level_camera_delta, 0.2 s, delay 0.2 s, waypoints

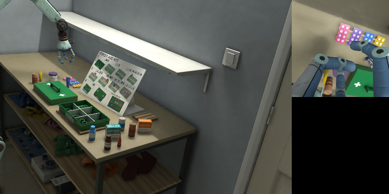R -473 641 2064, 12 99 10, 46 3 -89, 39, tips 0 22 118, 26 15 146, -26 15 147. Base. Camera 779, 5 38 93, 99 -14 0

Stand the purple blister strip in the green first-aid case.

R518509475520576501500t500500501i500500500m500500500 B500500500
